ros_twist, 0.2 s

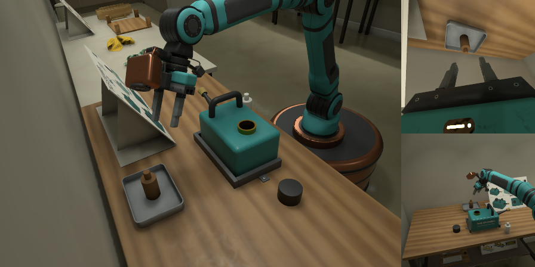R 971 -2 206, 50 14 -85, -27 96 0, 50. Camera 1247 487 583, -49 -62 -62, -74 67 -9

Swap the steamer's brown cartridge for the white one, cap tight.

twist: {linear: {x: -0.227, y: -0.029, z: 0.064}, angular: {x: -0.01, y: 0.02, z: -0.22}}
gripper: {position: 0.050}
